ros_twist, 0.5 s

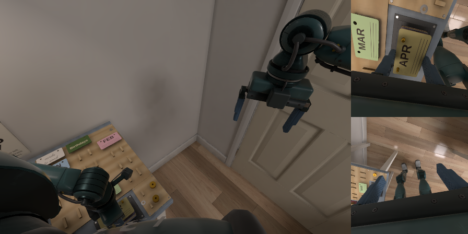R 463 -74 336, 0 0 -100, 0 -100 0, 110. L 198 264 57, 0 1 -100, -49 -87 -1, 57. Base. Head 20 43. Camera 107 29 628, 69 25 -68, 34 -94 0

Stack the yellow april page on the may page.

right_twist: {linear: {x: 0.000, y: 0.000, z: 0.000}, angular: {x: 0.00, y: 0.00, z: 0.00}}
right_gripper: {position: 0.110}
left_twist: {linear: {x: -0.001, y: 0.000, z: -0.036}, angular: {x: 0.00, y: 0.00, z: 0.00}}
left_gripper: {position: 0.049}
cmd_vel: {linear: {x: 0.000, y: 0.000}, angular: {z: 0.000}}
head: {pan: 0.00, tilt: 0.00}
